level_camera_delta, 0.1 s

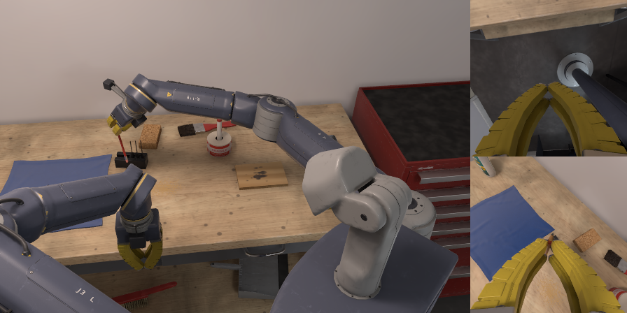R -339 862 1138, -49 78 40, 63 -1 78, 3. L -196 908 676, 0 100 0, 99 0 12, 0. Camera 1961, 1 65 76, 100 -2 0

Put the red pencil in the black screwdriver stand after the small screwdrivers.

R502504530511486518498 L500500500500500500500
